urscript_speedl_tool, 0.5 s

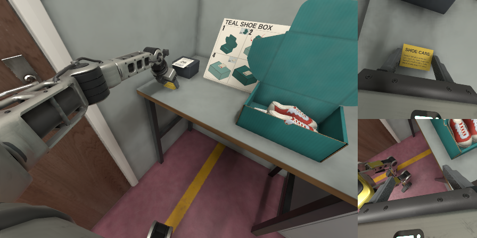R 342 164 52, -33 84 43, 79 0 61, 110. L -41 381 643, 29 84 45, 84 0 -54, 69. Base. Head 17 45. Camera 1216, 0 71 71, 100 0 0

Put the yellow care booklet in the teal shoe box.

speedl(in_tool([0.000, 0.000, 0.000, 0.00, 0.00, 0.00]), a=5) # right
rq_move(0) # right
speedl(in_tool([-0.003, 0.025, -0.135, -0.10, -0.11, 0.28]), a=5) # left
rq_move(114) # left
set_base([0.000, 0.000, 0.000])
set_head([0.00, 0.00])
